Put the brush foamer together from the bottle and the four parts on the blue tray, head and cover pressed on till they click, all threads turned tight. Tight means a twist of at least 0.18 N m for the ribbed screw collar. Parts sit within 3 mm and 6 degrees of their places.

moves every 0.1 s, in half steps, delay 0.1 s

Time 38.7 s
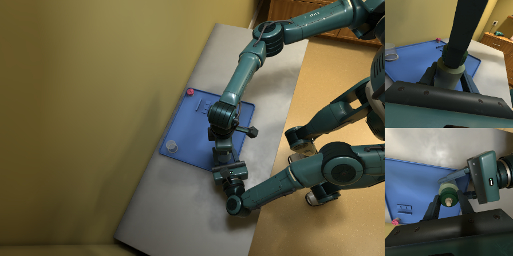C564 R497694327500600500499500400041e535643391 L496705329482522596598500518053e565651295

R499502501500562500500e501512496
R499502501500590500500
R499502501500606500500
R499502501500610497500
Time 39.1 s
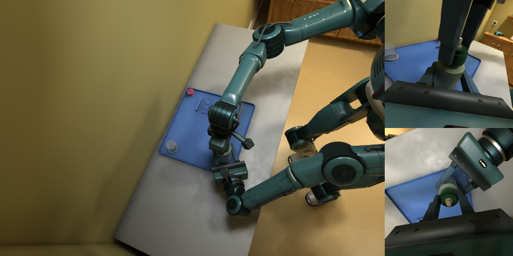C564 R497694327500600500448500415041e536644391 L496705329482522596598500518053e565651295

R499502501500610497500
R499502501501610499500
R500502500500612500500
R499502501499612499500
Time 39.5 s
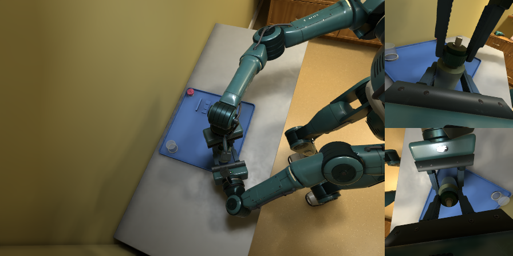C564 R497694326500600500402500482041e536646390 L496705329482523596598500518053e565650295

R499502501499610499500e504516496
R499502501500610497500
R500502500500612497500
R499502501499612499500
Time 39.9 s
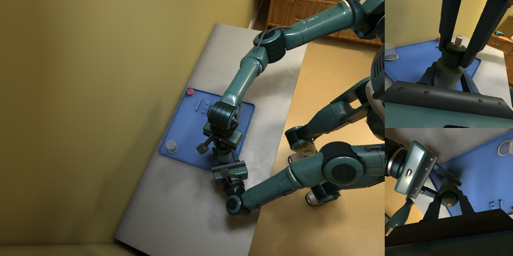C564 R497694327500600500421500562041e537648389 L496705329482523596598500518053e566650295

R499500501499610499500
R499500501499612499500
R500500500499612499500e506518494
R499500499499610499500
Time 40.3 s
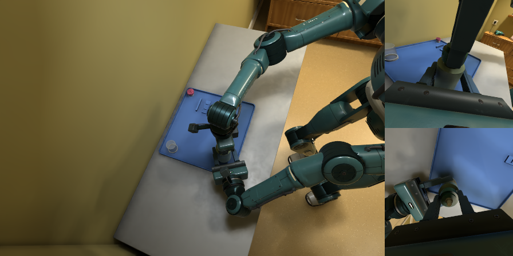C564 R497694327500600500494500600041e537650389 L496705329482523596598500518053e565650295

R499500499499608499500
R497500500497612500500
R499500501499610501500
R497500500499610501500
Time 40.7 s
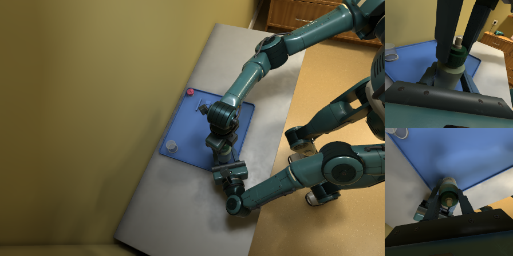C564 R497694327501600500571499571041e539654387 L496705329482523596598500518053e565650295

R497500500499610501500e508520491
R497500500499610501500
R497500500499598501500
R497500500499576501500
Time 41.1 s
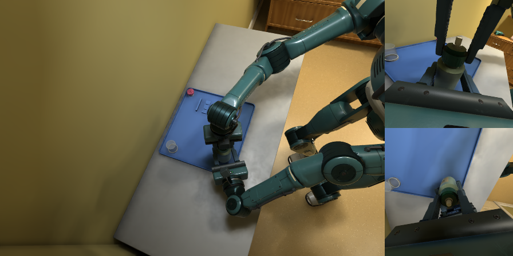C564 R497694327501600500600499497041e540657385 L496705329482522596598500518053e565650295

R497500500499548501500
R497500500500522503500
hold
hold
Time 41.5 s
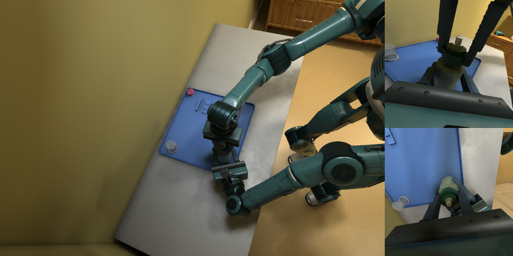C564 R497695327501600500594499466041e541659384 L496705329482522596598500518053e565651295

R497500500500498503511
hold
hold
R500500500
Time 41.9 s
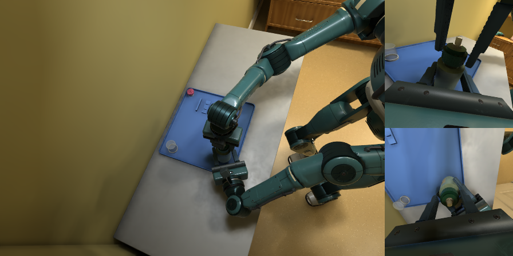C564 R497694327500600500594500467052e541659384 L496705329482522596598500518053e565651295

R500500500500496500500
R500500500500476500500
R500500500500452500500
R499500499500424500500
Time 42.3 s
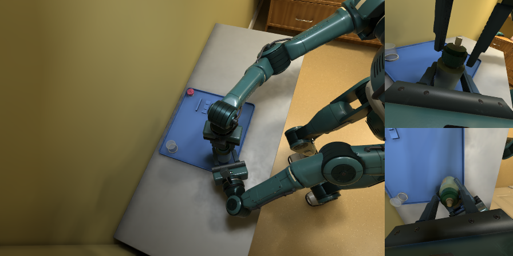C564 R497694327500600500598500479052e541658385 L496705329482522596598500519053e565651295

R499500499501402501500
R500500500501392501500
R500500500501390501500
R500502500501390501500e496492504
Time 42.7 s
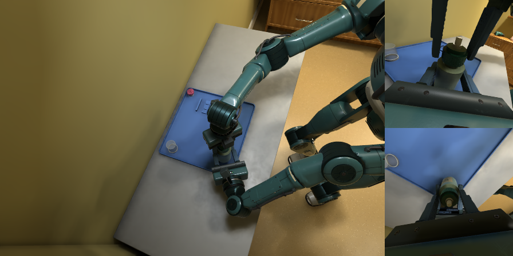C564 R497694327500600500586500551052e539655387 L496705329482522596598500519053e565651295

R500500500500388500500
R501500499500388500500
R500500500500390503500
R500500500500390503500
